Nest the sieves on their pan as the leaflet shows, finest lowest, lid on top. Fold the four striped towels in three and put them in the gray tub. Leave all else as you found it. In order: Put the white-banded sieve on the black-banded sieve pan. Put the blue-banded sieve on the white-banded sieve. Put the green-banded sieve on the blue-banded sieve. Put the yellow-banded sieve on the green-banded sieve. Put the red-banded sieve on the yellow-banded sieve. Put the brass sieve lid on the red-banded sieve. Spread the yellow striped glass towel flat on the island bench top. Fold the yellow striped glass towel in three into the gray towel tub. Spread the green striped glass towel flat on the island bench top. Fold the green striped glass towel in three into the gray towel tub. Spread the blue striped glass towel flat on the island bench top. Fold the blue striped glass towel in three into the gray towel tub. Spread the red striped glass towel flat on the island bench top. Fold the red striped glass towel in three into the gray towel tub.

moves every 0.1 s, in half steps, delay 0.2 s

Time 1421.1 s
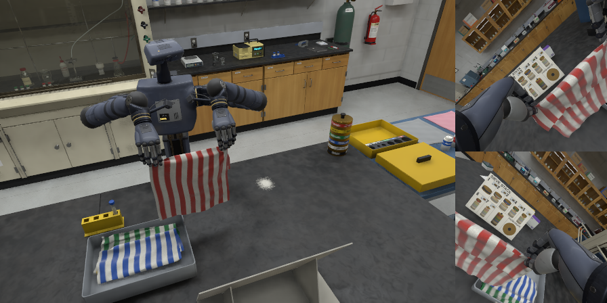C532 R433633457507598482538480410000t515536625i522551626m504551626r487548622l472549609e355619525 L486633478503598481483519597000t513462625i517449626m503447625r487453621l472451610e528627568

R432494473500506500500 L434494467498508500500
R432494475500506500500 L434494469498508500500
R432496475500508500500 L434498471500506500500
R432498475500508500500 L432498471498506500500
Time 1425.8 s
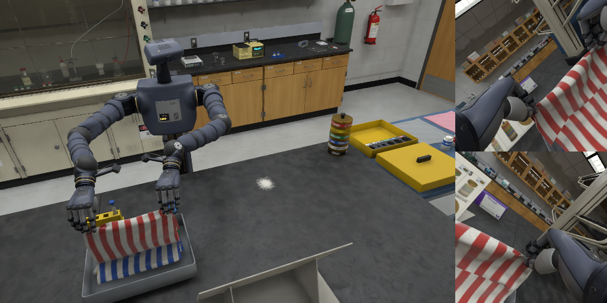C532 R385667415510588453519452414000t514537625i522551626m504551626r487548622l472549609e333643527 L440667433499588453503547588000t514462625i517449626m503447625r487453621l472451610e486643544

R508538477488502497500 L510540477490500499500
R508538479488500499500 L510538477490500501500
R508536479490500497500 L508536479488500501500
R507534480490500497500 L507534480490500499500
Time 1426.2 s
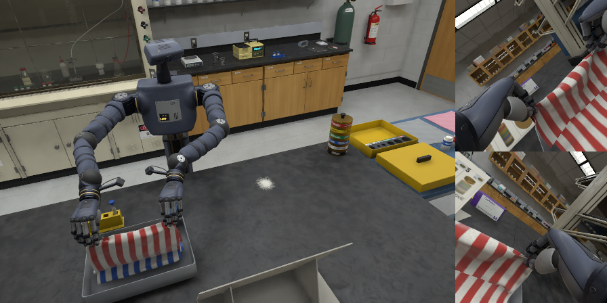C532 R387676409512584447518445418000t514537625i522551626m504551626r487548622l472549609e338649526 L442675427498584446503554584000t514462625i517449626m503447625r487453621l472451610e484649545

R505526484 L507526484494500500500
R503516490496500500500 L503516492496500502500
R502506496 L500506498496500500500
R500502502498500500500
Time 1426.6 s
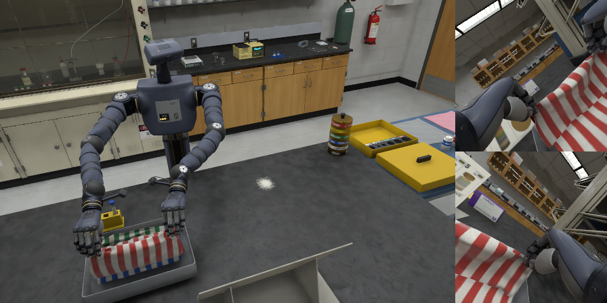C532 R388683405513581442517441421000t514537625i522551626m504551626r487548622l472549609e345653525 L443682423498581441503559580000t514462625i517449625m503447625r487453621l472451610e479654545

R500498502
L500500500
hold
hold
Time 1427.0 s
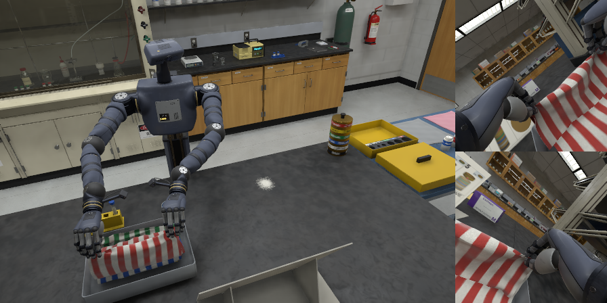C532 R388683405513580441517440422000t514537625i522551626m504551626r487548622l472549609e346654525 L443682423498580440503560580000t514462625i517449625m503447625r487453621l472451610e478655545

hold
hold
hold
R500500500
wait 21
R500502504502500500500 L500502504502500500500
R497506508 L497508508
R495512512504500502500 L495514514506498500500e510500501
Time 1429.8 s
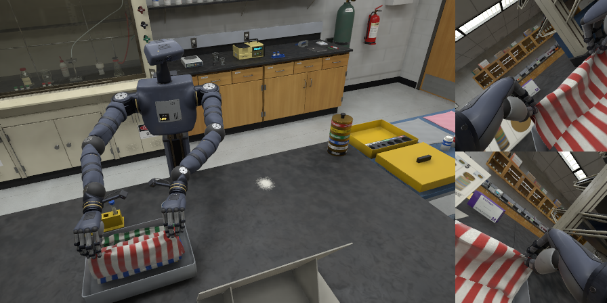C532 R388683405513580441517440422000t514537625i522551626m504551626r487548622l472549609e346654525 L443682423498580440503560580000t514462625i517449625m503447625r487453621l472451610e478655545

R493518518508500503500 L493518520508498501500e514500501
R492514525510500501500 L492516523510500501500
R492510529510500503500 L492514529512500501500
R490508531510500503500 L490508531510500501500
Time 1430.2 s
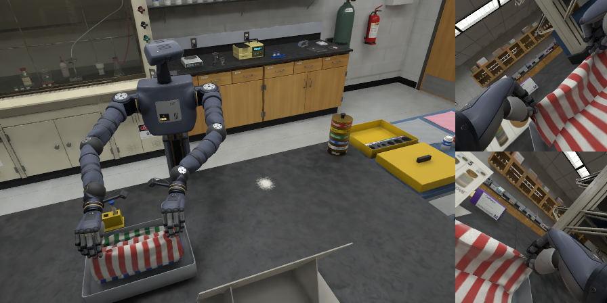C532 R388685407512582443518442420000t514537625i522551626m504551626r487548622l472549609e343655526 L442685425499582442503558582000t514462625i517449625m503447625r487453621l472451610e480655545

R490508531512500503500 L490506531510500501500
R490510531512500503500 L488508531512500499500
R490510531512500503500 L490510529512500499500
R490510529512500501500 L490512529512500499500
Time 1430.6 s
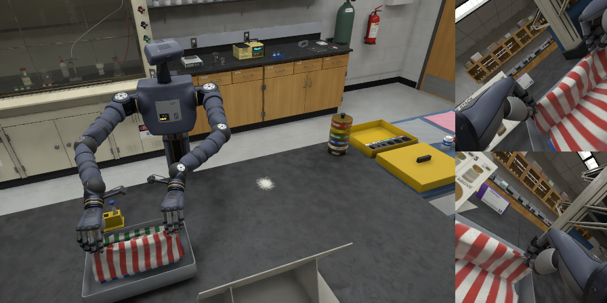C532 R385688415510587451519450415000t514537625i522551626m504551626r487548622l472549609e335655528 L440688433498586449502551586000t514462625i517449626m503447625r487453621l472451610e485656546

R492508525510500501500 L490510527510500501500
R495508520508500503500 L493506520508500501500
R495506514 L497504512506500500500
R500502506502500500500 L498502506
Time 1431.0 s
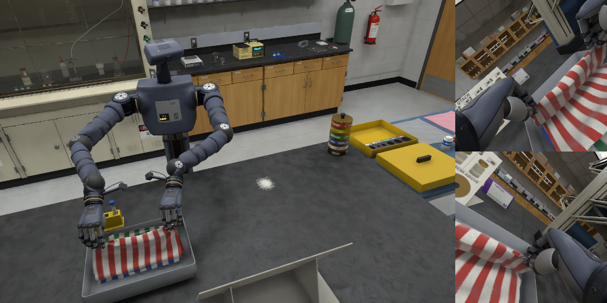C532 R383691421509590458519457412000t514537625i522551626m504551626r487548622l472549609e329654530 L437690439499590457502543590000t514462625i517449626m503447625r487453621l472451610e488657547

R500500502
hold
hold
hold
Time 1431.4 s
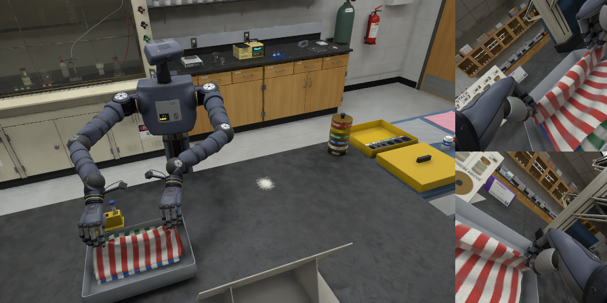C532 R383692423509591460519459411000t514537625i522551626m504551626r487548622l472549609e328654530 L437691441498591459502541591000t514462625i517449626m503447626r487453621l472451610e488657547

hold
R500502504502500500500 L500502504502500498500
R497504508506500500500 L497506508504500498500
R495510512508500503500 L495512514508500501500
R493514516512498503500 L495516518512500501500e500494498
R493518520514498503500 L495518520514502499500
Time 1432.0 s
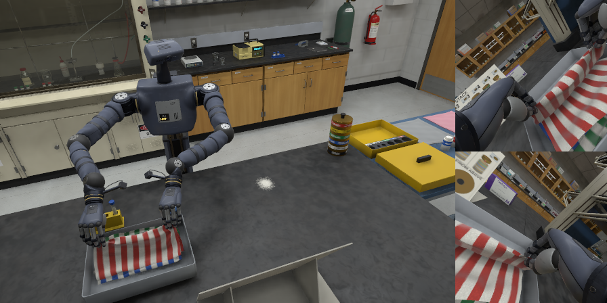C532 R382692424508592463519462410000t514537625i522551626m504551626r487548622l472549609e328654530 L437692442499592461503539592000t514462625i517449626m503447626r487453621l472451610e488657547

R493518520514500503500 L493520520514502499500
R495522520514500503500 L493522518514500499500
R495522518514500503500 L493522518514500499500
R495524516514500503500 L495524516514500499500
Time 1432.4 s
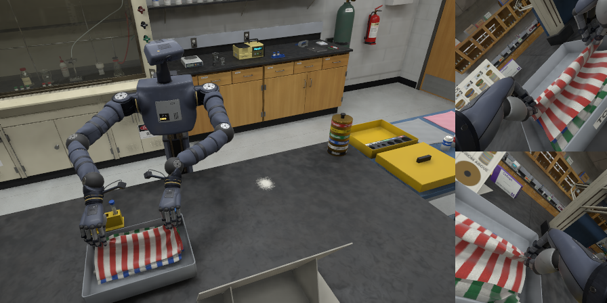C532 R381697429506596472521471406000t514537625i522551626m504551626r487548622l472549609e326653531 L435697447499596471503529596000t514462625i517449626m503447626r487453621l472451610e488656547

R495522514512500503500 L495522514512500499500
R497516512508500503500 L497516512508500501500
R497510508506500502500 L497510508506500500500
hold
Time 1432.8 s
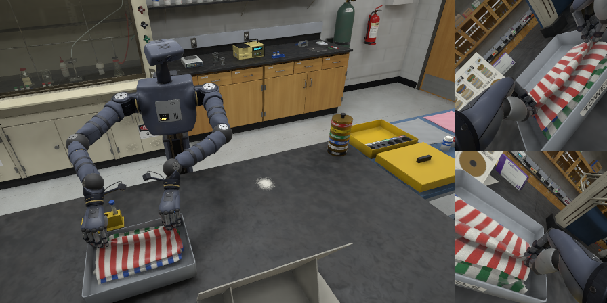C532 R379702432504598481521481404000t514537625i522551626m504551626r487548622l472549609e326653531 L434702450500598480504520598000t514462625i517449626m503447626r487453621l472451610e486657547

hold
hold
Rt503523491i498486494m500494496r500500499 Lt504476490i503514495r500499500
Rt502513495i499495498m500501498r500507500l499506501 L500500502t503487495i504505498m501500499r499493501l499494500
Rt501498498i499510500m500511499r499518502l499516501 Lt501503498i503489501m501490499r499482502l498483501
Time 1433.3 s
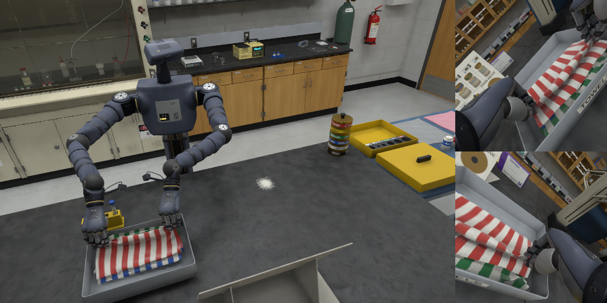C532 R379703433504598483522483404000t514537625i522551626m504551626r487548622l472549609e326653531 L434703451500598482503518598000t514462625i517449626m503447626r487453621l472451610e486657547

Rt500489500i499516501m500513500r499519500l500519501 Lt499513499i500484499m501487499r499480500l500482500
Rt500486501i499516499m500515500r500514500l501513500 Lt499516500i499484499m501486500r501485500
Rt500489501m500509500r501506498l501506499 Lt499512501m500492501r501493499l501493499
Rt500496500i500504499m500504500l501504499 Lt500504500i500496500l501496499
